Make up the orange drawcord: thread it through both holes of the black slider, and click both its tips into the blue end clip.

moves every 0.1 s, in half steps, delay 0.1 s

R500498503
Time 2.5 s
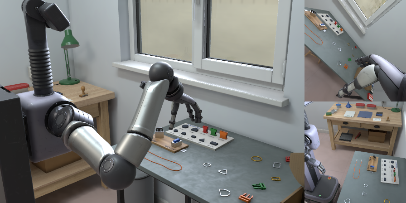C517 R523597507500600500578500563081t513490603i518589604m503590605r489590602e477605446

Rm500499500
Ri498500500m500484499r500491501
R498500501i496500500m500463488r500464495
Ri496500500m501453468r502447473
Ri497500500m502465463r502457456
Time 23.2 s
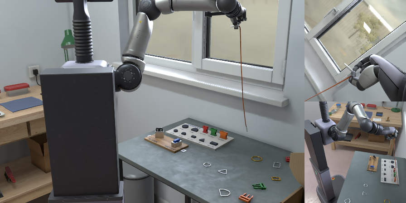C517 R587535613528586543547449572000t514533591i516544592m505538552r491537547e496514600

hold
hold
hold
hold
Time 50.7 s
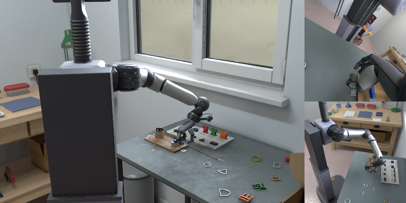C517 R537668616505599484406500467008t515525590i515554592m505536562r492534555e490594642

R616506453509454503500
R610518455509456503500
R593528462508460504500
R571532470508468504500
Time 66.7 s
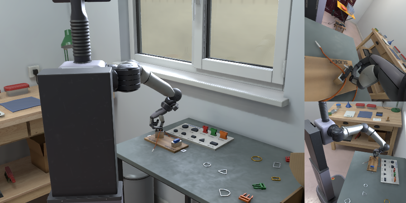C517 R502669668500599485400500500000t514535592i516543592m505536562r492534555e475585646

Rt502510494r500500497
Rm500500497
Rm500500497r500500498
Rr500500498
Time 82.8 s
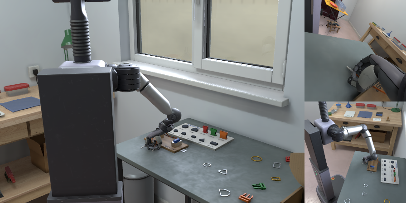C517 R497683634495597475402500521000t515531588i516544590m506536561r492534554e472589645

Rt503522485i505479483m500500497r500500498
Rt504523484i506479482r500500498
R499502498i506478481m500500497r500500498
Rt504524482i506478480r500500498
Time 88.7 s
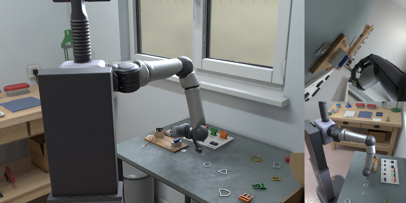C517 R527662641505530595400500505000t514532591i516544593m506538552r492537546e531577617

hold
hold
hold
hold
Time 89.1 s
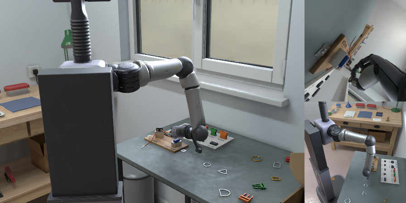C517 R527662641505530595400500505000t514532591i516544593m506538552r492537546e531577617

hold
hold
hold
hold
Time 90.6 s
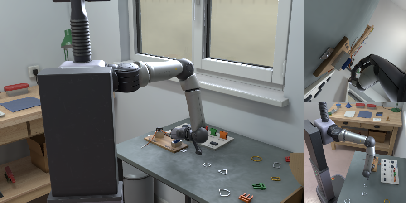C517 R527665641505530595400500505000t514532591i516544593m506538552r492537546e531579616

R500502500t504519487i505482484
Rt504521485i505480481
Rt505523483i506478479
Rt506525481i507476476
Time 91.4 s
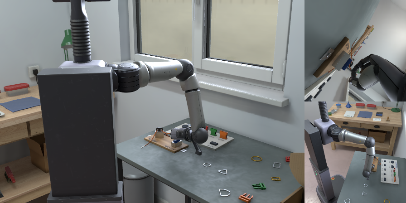C517 R527665641505530595400500505000t514532591i516544593m506538552r492537546e531579616

R500506500
R500508500
R499510498
R499510498
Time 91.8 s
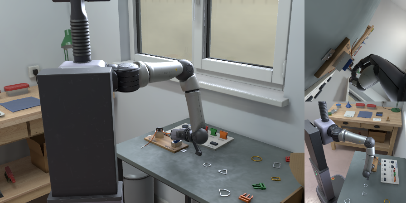C517 R527666641505530595400500505000t513533590i516544593m506538552r492537546e531580616

R500512500
R500512500
R500512500
hold
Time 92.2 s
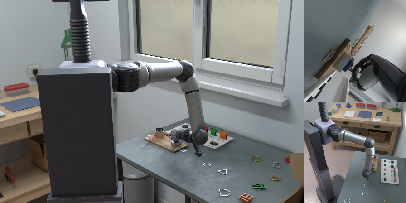C517 R527666641505529596400500505000t512533590i516544593m506538552r492537546e532581616

hold
R501504502
hold
hold
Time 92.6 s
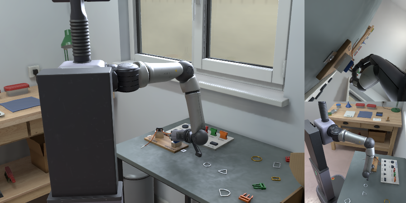C517 R527667641505530595400500505000t511533590i516545593m506538552r492537546e532581616

hold
hold
hold
hold
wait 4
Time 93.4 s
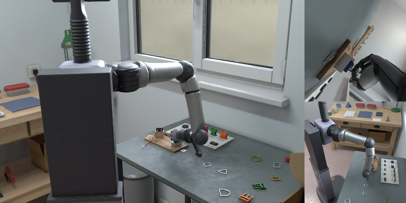C517 R527667641505530595400500505000t512533590i516545593m506538552r492537546e532581616

hold
hold
hold
hold
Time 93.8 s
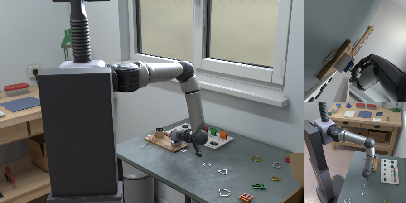C517 R527667641505530595400500505000t513533591i516545593m506538552r492537546e532581616

hold
hold
hold
Rt503514491i503485489
Rt500500499i500499500
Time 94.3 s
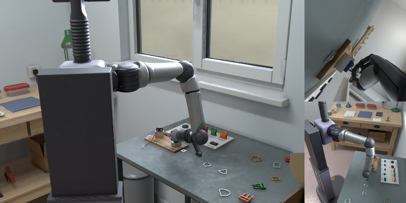C517 R527667641505530595400500505000t513533591i516544593m506538552r492537546e532581616

Rt500498500i500501500
Rt500497500i499503500
Rt500496500i499504500
Rt501493500i499509500m500499502r500499502
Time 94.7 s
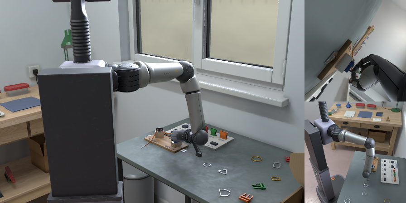C517 R527667641505530595400500505000t512531591i515545593m506538552r492537546e532581616

Ri499509499m500499506r500499504
Rt502496500m500498506r500499505
Ri500502499m500499506r500499505
Ri500500499m499501505r500499504
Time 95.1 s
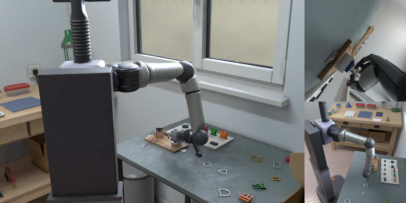C517 R527667641505530595400500505008t513524591i514555593m506536557r492535550e532581616

R497498500r500499504
hold
Rm500500501
hold
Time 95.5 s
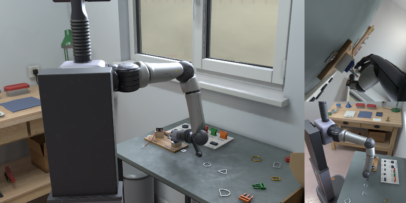C517 R527667641505530595400500505010t514523591i514555592m505536562r492534556e532581616

hold
R498498501490500500500t500499500i500502500
R498494501477500502500
R497490502458498503500
R497488502442498504500t500499500
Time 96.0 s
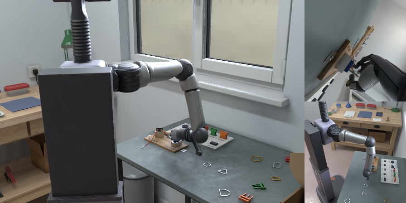C517 R527667641505537593400500505011t514523591i514557592m505536562r492534556e531580617

R498484504427500504500
R502482506417502504500
R502480506413502502500
R500482507411500501500
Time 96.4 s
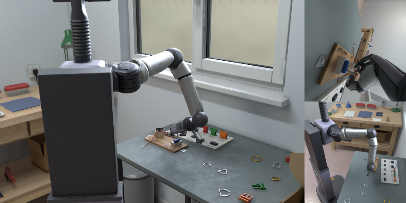C517 R527666641503572569400499505012t514522591i514557592m505536562r492534556e520569628

R500488507412500503500
R500494507413500505500
R499498506422502503500
R498498504433502503500
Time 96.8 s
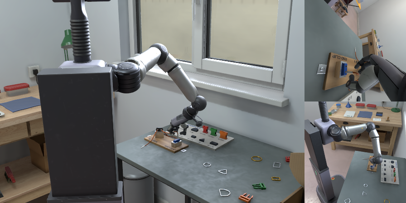C517 R527665641501597525400500504012t514522591i514557592m505536562r492534556e505565638

R497498502457500501500
R497498500478500500500
R499498498493500500500
hold
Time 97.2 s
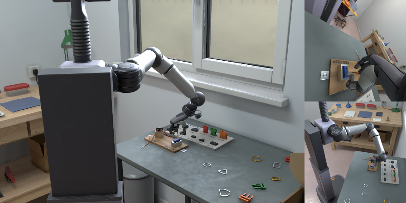C517 R527665640500600500400500505012t514522591i514557592m505536562r492534556e498570641

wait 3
R497498502t500505500i500495500
R498496504
Ri500495500
R497496502i501495500
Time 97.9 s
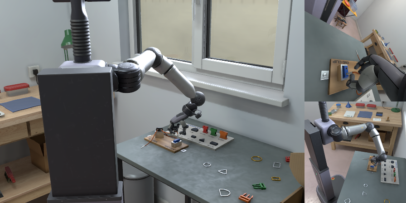C517 R527665641500600500400500505007t514525591i515554592m505536562r492534556e498570642

Ri501495500
Rt501501500i501495500
Rt500502500i500495500
R499498498t500503500i500495500
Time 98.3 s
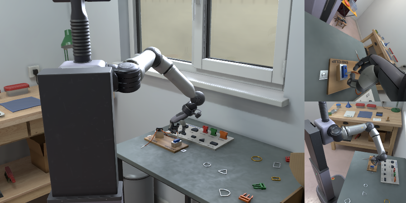C517 R527665641500600500400500505002t514527591i516548592m505536562r492534556e498570642

Rt500504499i500495499
Rt500504500i501495499
Rt500505499i501495498
Rt500505500i501495498
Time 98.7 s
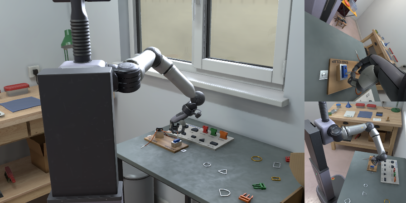C517 R527665641500600500400500505000t515530591i516544592m505536562r492534556e498570642

Rt500501499i500499499
Rt501511493i502489492m500500499r500500499
Rt503520485i505481483m500500497r500500497
Rt504526480i506477477
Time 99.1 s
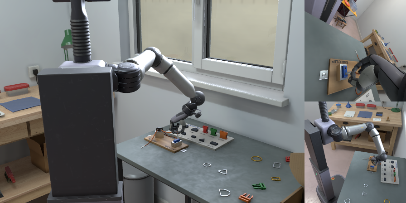C517 R527664641500600500400500505000t515532591i516543592m505536562r492534555e498570642

Rt504525480m500500497
Rm500500497r500500498
R499500496r500500498
R501502494i506478479m500500497r500500498
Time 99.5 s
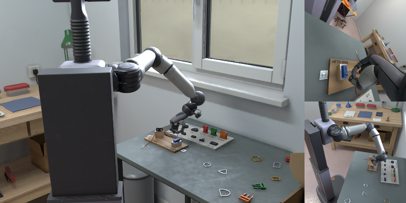C517 R527664641500600500400500505000t515534590i516541591m505537558r492534552e498570642

R500504493r500500498
R499506496m500500498r500500498
R499508498t504524481m500500498r500500498
R499512498r500501498
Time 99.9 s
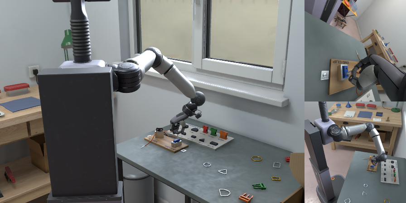C517 R527665640500600500400500505000t515534590i516541591m505537555r492534549e498570641

R499514498m500501498
R500518500r500501499
R500522500r500501499
R500526500i506478480
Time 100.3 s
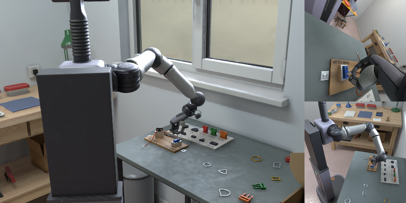C517 R527665640500600500400500505000t515534589i516541590m505537553r492535548e498570641

R500528500
R503530500t504523482
R503530500t504523483
R503530500i505478482
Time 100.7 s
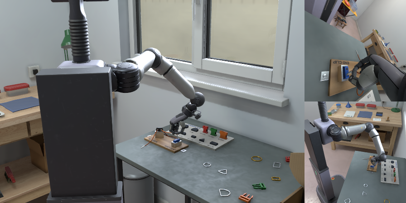C517 R526666640500600500400500505000t515534588i517542589m505538553r492536547e498571641

Rt504523484
hold
R504524502
R504518502
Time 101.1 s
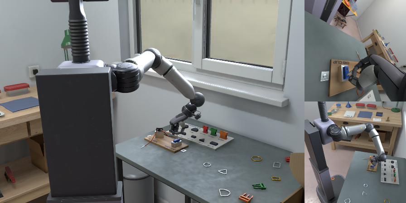C517 R526666640500600500400500505000t515534588i517542589m505538553r492536547e498571641

R504514502
R503510500
R503510500
hold
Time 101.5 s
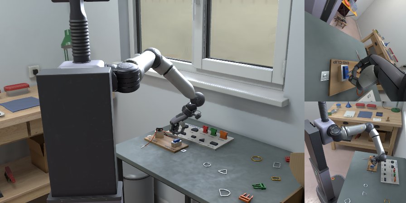C517 R527665640500600500400500505000t515534588i517541589m505538553r492536547e498571641

hold
Rt504522484i505480483
Rt501512492i502490492m500499502r500499503
Rt499497501i499506501m500499506r500499505
Rt499488502i498515502r500498508
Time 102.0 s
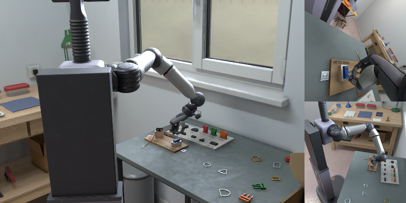C517 R527665640500600500400500505000t515534588i517542589m505537553r492536548e498571641

Rt499486503i497516503m500500504
Rt499485504i497515503m500500502
Rt499488505i499505501m500500504
Rt500498501i500499500
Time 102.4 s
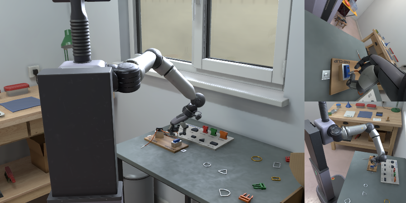C517 R527667640500600500400500505012t514523590i514558591m505536559r492534555e498572641

Rt500502500
Rt500503499
Rt500502499
hold
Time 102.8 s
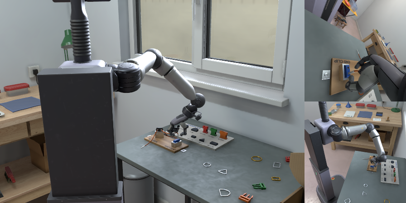C517 R527667640500600500400500505013t514521591i514557592m505536562r492534556e498572641

hold
R496488498500502500500t501504500i501495500
R496480498
R496480498i501495500
Rt500502500i500495500
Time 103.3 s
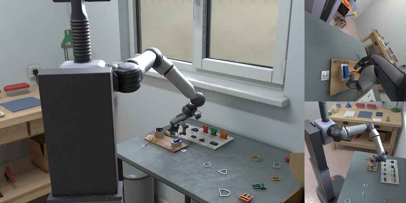C517 R527665640500600500400500506007t515525590i515553592m505536562r492534556e498570641

Rt500502500i500495500
Rt500502500i500495500
Rt500503500i501495500
Rt500503500i501495500
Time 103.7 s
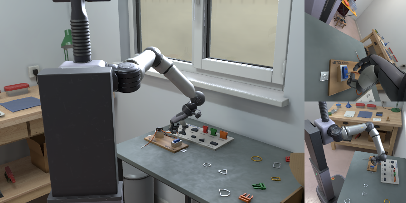C517 R527664640500600500400500506001t515528591i516546592m505536562r492534556e498569642

Rt500504500i501496500
Rt500504500i501495499
Rt500504500i501495499
Rt500505499i500495498
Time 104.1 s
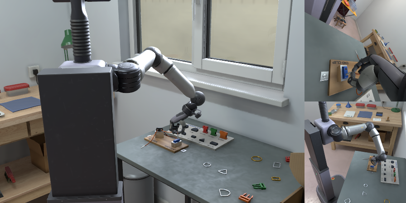C517 R527664640500600500400500506000t515530591i517543592m505536562r492534556e498569642

Rt500501499i500498499
Rt501513492i502489491m500500498r500500499
Rt503522485i505481483m500500497r500500497
R500502500t505526479i506477477
